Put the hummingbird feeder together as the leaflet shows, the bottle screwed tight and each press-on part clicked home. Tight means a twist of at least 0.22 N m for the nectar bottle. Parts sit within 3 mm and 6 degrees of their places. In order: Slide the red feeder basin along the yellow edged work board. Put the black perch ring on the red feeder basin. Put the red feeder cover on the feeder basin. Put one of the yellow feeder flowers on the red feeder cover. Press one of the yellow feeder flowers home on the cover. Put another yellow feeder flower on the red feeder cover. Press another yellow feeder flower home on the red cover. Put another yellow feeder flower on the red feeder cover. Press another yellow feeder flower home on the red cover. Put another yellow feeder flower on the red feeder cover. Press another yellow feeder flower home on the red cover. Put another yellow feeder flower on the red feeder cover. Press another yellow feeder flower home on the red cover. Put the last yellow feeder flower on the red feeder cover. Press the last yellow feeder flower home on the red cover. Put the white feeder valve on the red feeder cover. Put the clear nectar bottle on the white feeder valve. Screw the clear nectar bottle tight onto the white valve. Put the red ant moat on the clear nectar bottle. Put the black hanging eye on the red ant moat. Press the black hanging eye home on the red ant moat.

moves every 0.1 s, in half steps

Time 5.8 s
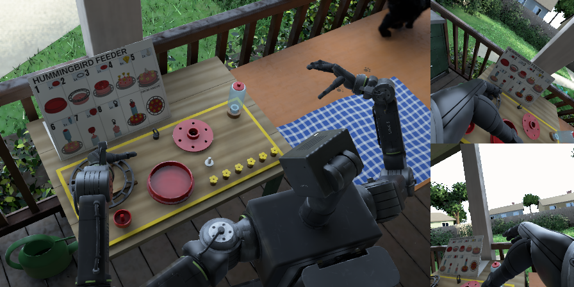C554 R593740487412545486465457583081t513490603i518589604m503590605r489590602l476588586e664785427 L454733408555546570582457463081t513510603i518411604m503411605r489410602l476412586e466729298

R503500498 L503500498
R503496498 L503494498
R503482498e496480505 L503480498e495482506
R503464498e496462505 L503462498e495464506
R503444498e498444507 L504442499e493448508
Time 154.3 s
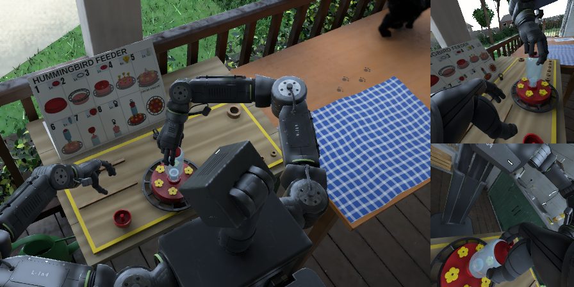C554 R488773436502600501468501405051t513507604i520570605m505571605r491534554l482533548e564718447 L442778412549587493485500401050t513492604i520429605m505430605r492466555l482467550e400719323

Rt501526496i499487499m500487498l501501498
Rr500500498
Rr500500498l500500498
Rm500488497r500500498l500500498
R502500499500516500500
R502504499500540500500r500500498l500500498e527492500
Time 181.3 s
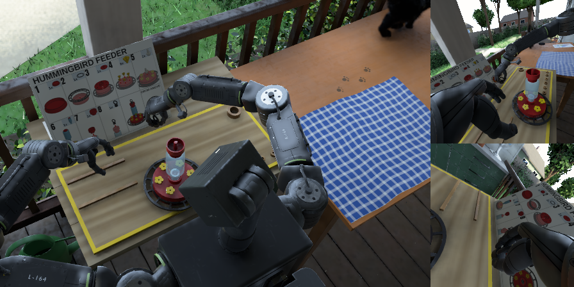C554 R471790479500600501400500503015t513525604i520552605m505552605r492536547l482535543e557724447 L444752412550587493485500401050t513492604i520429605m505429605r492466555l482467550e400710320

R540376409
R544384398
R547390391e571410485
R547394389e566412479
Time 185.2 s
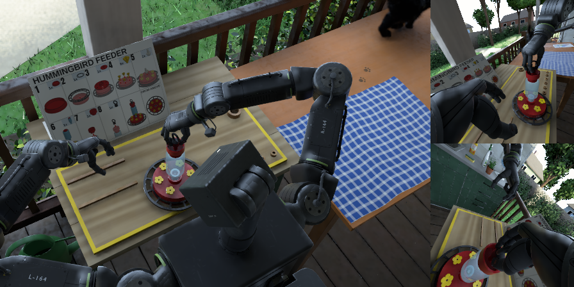C554 R489757436498600497400498503015t514524604i520552605m505552605r492536547l482535543e585696440 L444752412549587493485500401050t513492604i520429605m505429605r492466555l482467550e400709320

R502502499500498500500t500499500i500502500m500502500
R500496497502490499500t500498500i500503500m500503500
R500490497503480500500t500497500i500503500m500503500
R498482497504468499500t500496500i500504500m500504500
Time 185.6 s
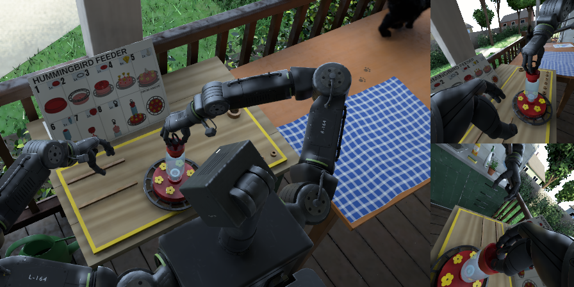C554 R489757436498600497400498499021t513522604i521555606m505555605r492536547l482535543e585697441 L444752412549587493485500401050t513492604i520429605m505429605r492466555l482467550e400709320

R498480497506460498500t500498500i500504500r500500503l500500502
R498480497505460496500m500503500r500499503l500499503
R498482497503464498500t499504500i499496500m500497500r500498508l500498507
R499490498502476499500t499506500i499494500m500496500
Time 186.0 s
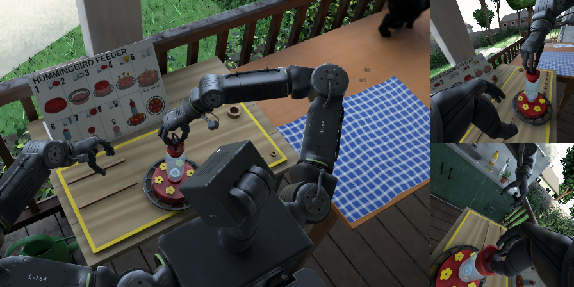C554 R488755436500600499402500479025t513520604i520558606m505558605r492535551l482534546e584699442 L444752412549587493485500401050t513492604i520429605m505429605r492466555l482467550e400709320

R500496497i499494500
Rt500505500i500494500m500496500
Rt500504500i500494500m500496500
Rt500504500i500494500m500496500
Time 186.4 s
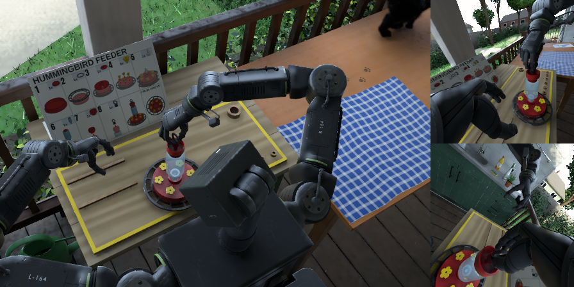C554 R488754436500600500404500473013t512526605i520550606m505553605r492534555l482533550e583700442 L444752412549587493485500401050t513492604i520429605m505429605r492466555l482467550e400709320

Ri500493499m500495500
Rt500499500i500493500m500495501
Rm500495500
Rt500504499i500499499m500500499
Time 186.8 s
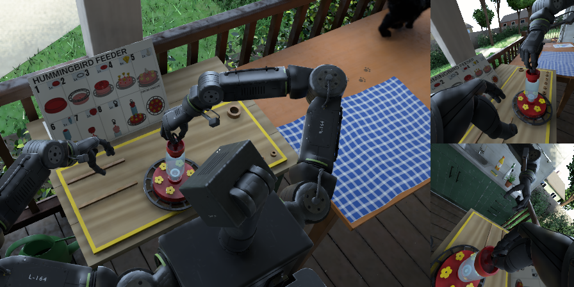C554 R488754436500600500404500473007t512526605i520543606m505548606r492534555l482533550e583700442 L444752412549587493485500401050t513492604i520429605m505429605r492466555l482467550e400709320

Rt501511497i499499498m500499498r500500499l501500499
Rr500500497l501500498
Ri499498499m500497499
Rt501506499l500500498
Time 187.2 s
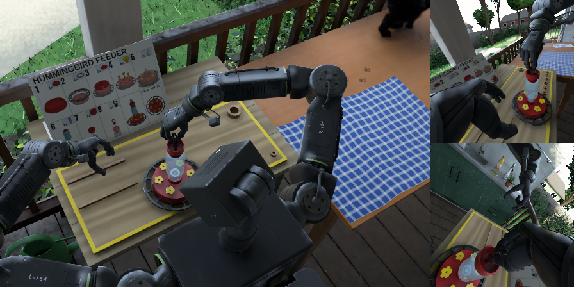C554 R488754436500600500404500473002t513531604i519543604m505548605r492534553l482533548e583700442 L444752412549587493485500401050t513492604i520429605m505429605r492466555l482467550e400709320

Rr500500498
R500502497m500497498l500501498
R502508499r500501498e497496500
R502514499
